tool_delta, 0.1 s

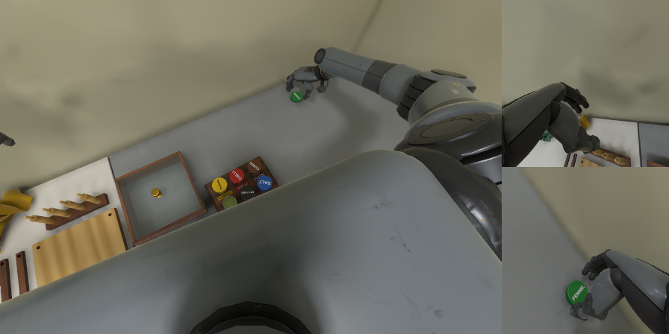R 195 708 609, -1 100 1, -79 -2 62, 59, tips 17 9 124, 27 84 125, 6 84 125, -13 40 66. L -531 379 222, -2 100 1, 91 2 -42, 58, tips 17 -10 123, 27 -84 125, 6 -84 124, -13 -40 67. Base. Head -23 69. Camera 748, 0 93 36, 100 0 0

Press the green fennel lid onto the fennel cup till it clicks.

R500500518500500500491t500505500i500495500m500495500r500500500 L501500500500500500499t500500500i500500500m500500500r500500500 B500500500
